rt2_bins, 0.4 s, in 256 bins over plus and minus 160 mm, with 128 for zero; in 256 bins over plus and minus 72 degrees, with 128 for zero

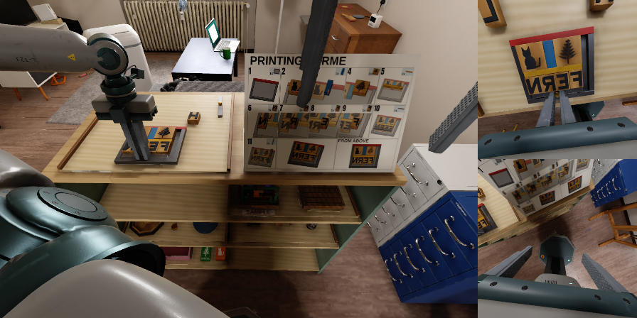R 358 41 333, 0 0 -100, 0 -100 0, 128. L 318 507 37, -11 -7 -99, 55 -84 0, 12. Base. Camera 118 45 471, 56 38 -73, 56 -83 0

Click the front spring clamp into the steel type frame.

0 128 128 128 128 128 128 0 128 128 126 128 128 128 240 128 128 128
